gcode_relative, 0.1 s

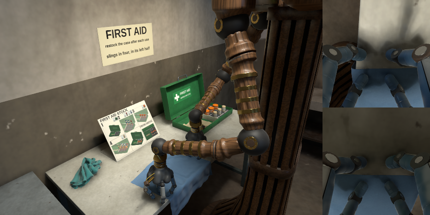R 326 41 820, 0 -7 -100, -73 68 -5, 55, tips 0 -37 179, 37 0 179, 1 37 179, -37 0 178. L 313 456 820, 0 7 -100, 68 73 5, 55, tips 0 37 179, 38 0 179, 0 -37 179, -38 0 178. Base. Camera -231 1122 1678, 56 -73 -40, -81 -59 -5

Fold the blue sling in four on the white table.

T1 G91 G1 X0.0 Y0.0 Z0.0 A0.0 B0.0 C0.0 S55.0
T2 G91 G1 X0.0 Y0.7 Z-0.5 A0.0 B0.0 C0.0 S54.9
